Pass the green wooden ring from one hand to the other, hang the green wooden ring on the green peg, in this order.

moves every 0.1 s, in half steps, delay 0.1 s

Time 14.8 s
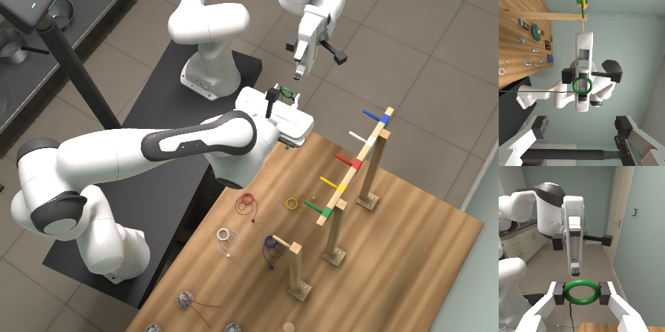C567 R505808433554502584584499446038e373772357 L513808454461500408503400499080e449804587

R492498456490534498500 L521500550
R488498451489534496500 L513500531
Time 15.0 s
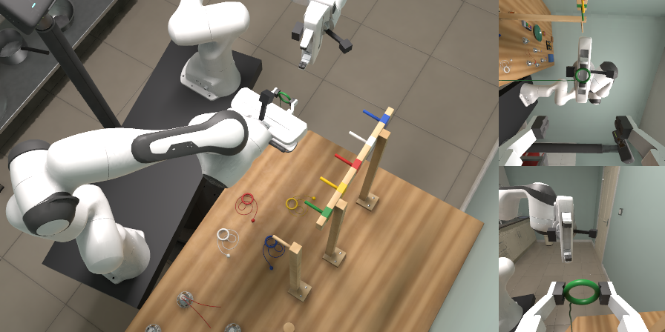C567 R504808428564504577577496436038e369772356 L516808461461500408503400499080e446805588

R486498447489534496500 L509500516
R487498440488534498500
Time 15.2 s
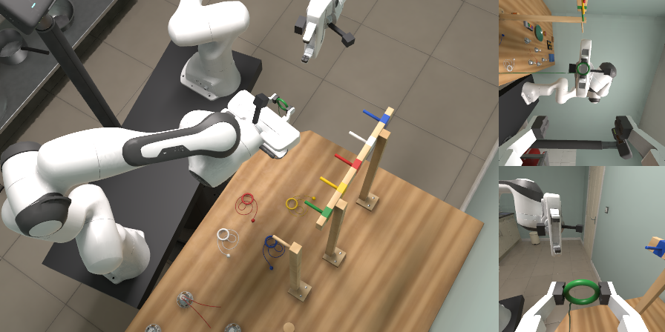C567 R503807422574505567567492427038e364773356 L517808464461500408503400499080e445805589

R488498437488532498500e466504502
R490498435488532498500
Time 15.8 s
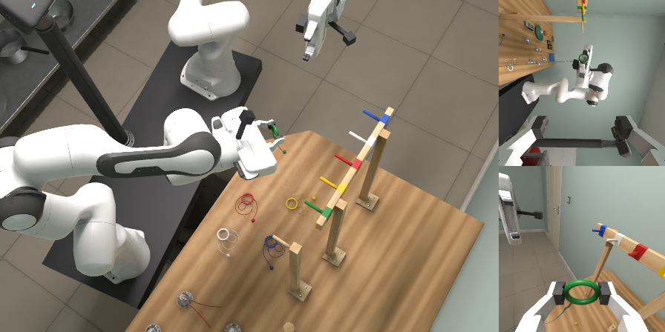C567 R499807403592510537539480410038e354775362 L518808464461500408503400499080e446805589

R503498436487534499500e478530605
R505500435485534500500e491534606
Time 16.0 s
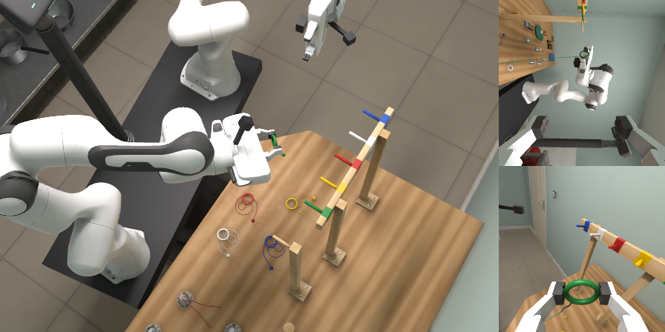C567 R499806394597511522524475406038e349779377 L517808464461500408503400499080e446805588

R509502435487534501500e505536604
R513500438488534503500e522538597
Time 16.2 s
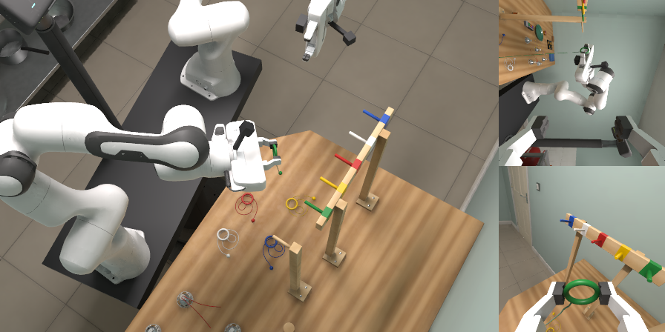C567 R500806389599512512515471405038e349781383 L517808464461500408503400499080e446805589

R516500441488534503500e533538592
R516500445486534504500e543540586
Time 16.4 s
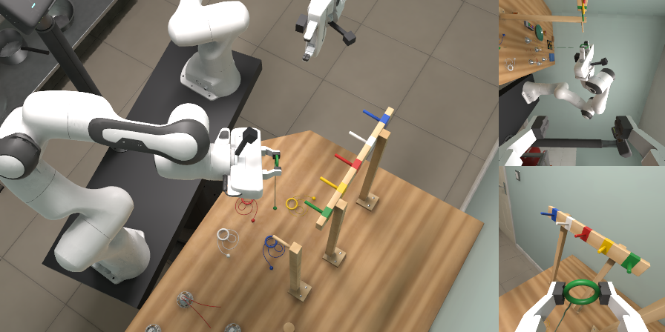C567 R501806382599513499503467406038e351785394 L517808464461500408503400499080e446805589

R516500452486534504500
R516502456486534504500
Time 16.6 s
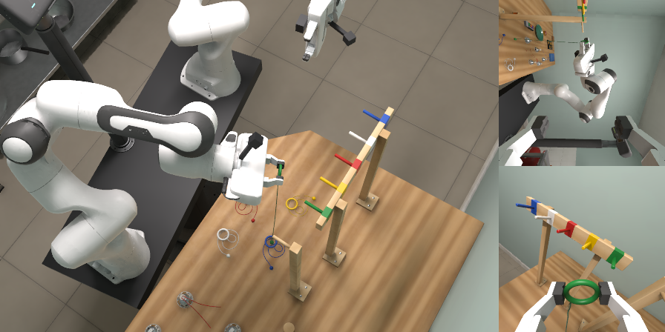C567 R503806374597514482489461408038e358791407 L517808464461500408503400499080e446805589

R517502462488532503500
R514502468489530505500
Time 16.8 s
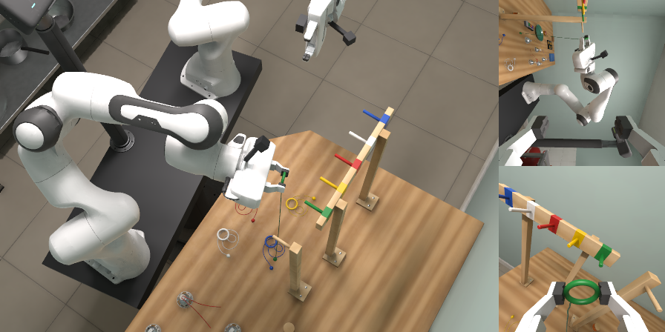C567 R505807369594514469478457413038e365796414 L517808464461500408503400499080e446805589

R514502472489528505500
R515502478491524504500
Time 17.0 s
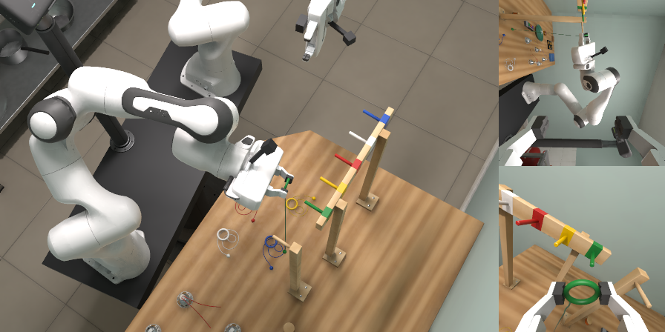C567 R507807366590514458469453418038e372799418 L517808464461500408503400499080e446805589

R511502485493518503500
R508500488496512502500e526506504
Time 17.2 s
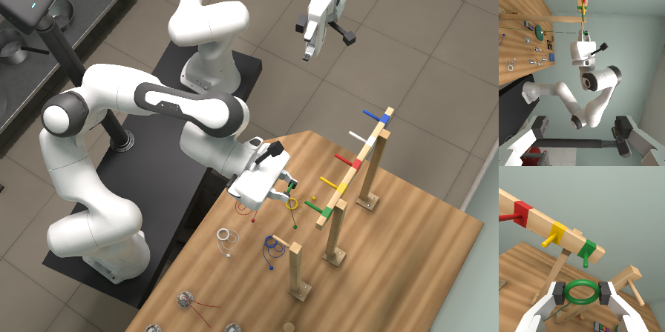C567 R508807364585514450463450422038e377802420 L518808464461500408503400499080e446805589

R506500493
hold
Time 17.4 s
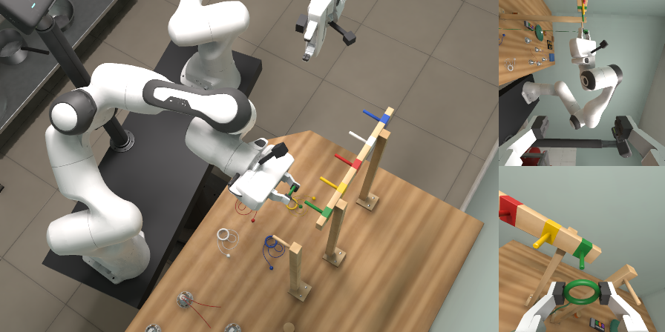C567 R509807363584514447460449424038e378801420 L518808464461500408503400499080e446805589

R500498500497500499500
hold
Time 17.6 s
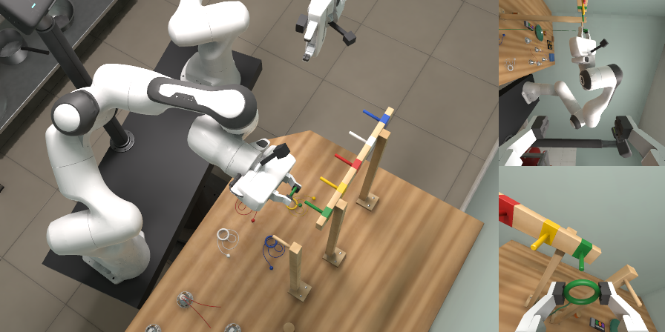C567 R509807363583514447460449424038e378802420 L517808464461500408503400499080e446805589

R500500500
hold
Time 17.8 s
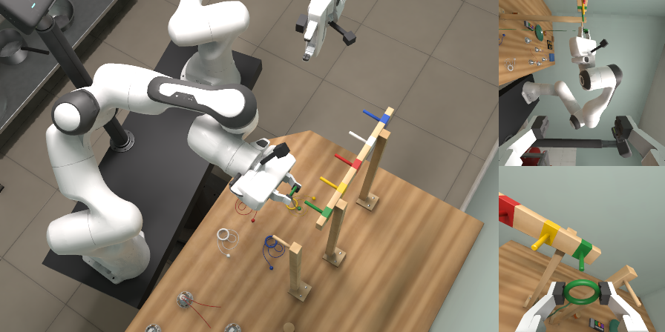C567 R509807363583513447460448424038e378802420 L518808464461500408503400499080e446805589

hold
hold
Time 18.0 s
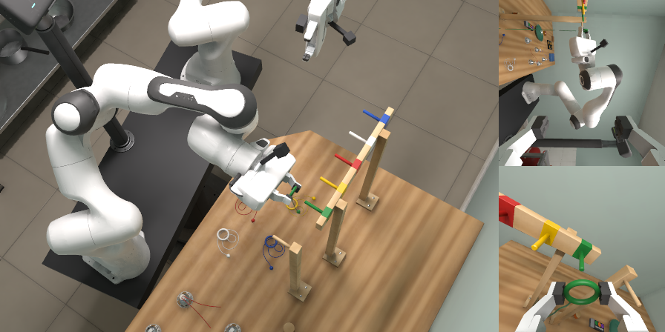C567 R509807363583513447460449424038e378802420 L517808464461500408503400499080e446805589

hold
hold
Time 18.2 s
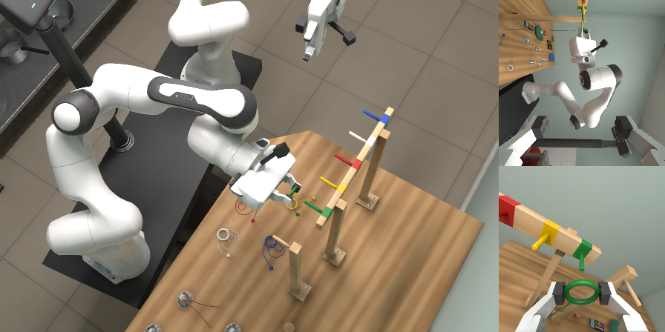C567 R509807363583513447460449424038e378802420 L517808464461500408503400499080e446805589

hold
hold
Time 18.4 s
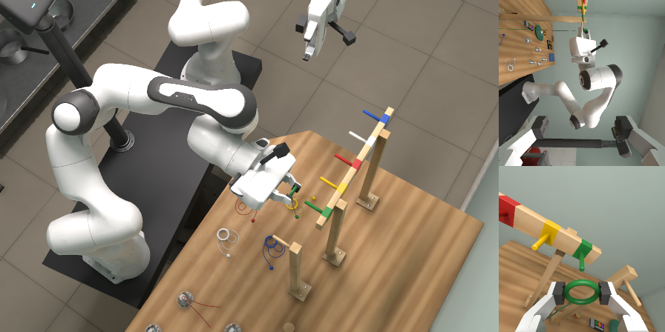C567 R509807363583513447460449424038e378802420 L517808464461500408503400499080e446805589

hold
R508500494
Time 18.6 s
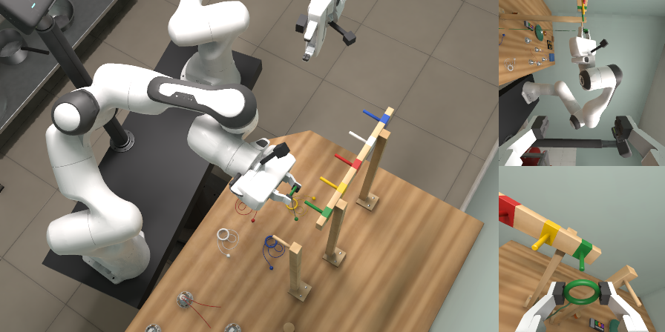C567 R509807363583513447460449424038e378802420 L517808464461500408503400499080e446805589

R519502488
R522502486
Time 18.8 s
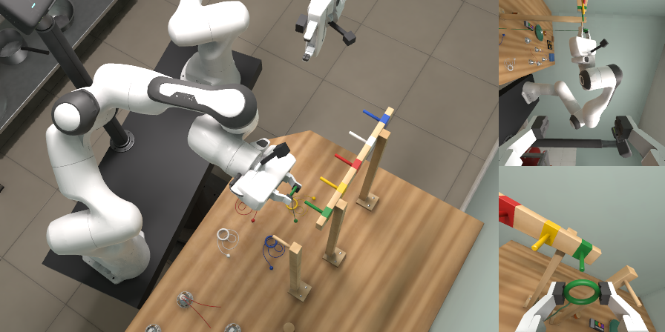C567 R510807362583513447460449424038e379802420 L517808464461500408503400499080e446805589

R521502489
R521502489
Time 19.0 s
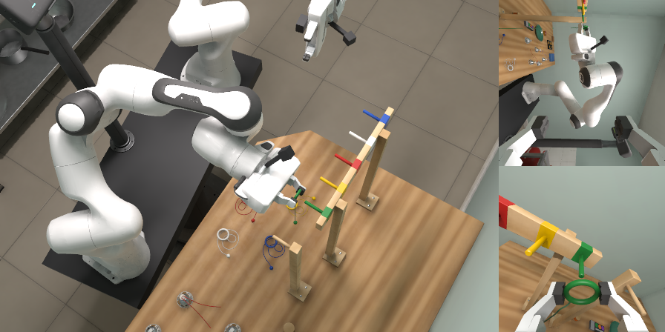C567 R512808361583514446460449424038e382802420 L518808464461500408503400499080e446805589

R522504486
R520504487
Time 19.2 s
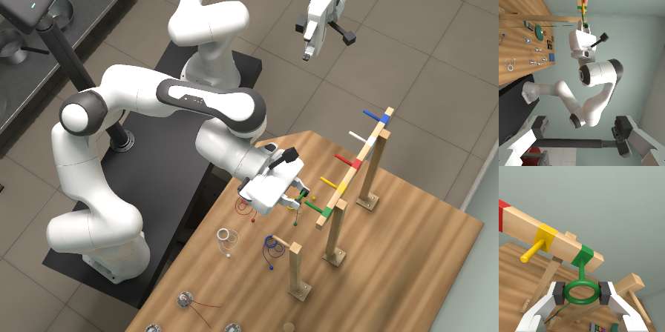C567 R515808359583514446460449424038e385802419 L518808464461500408503400499080e446805589

R521504489
R520506487
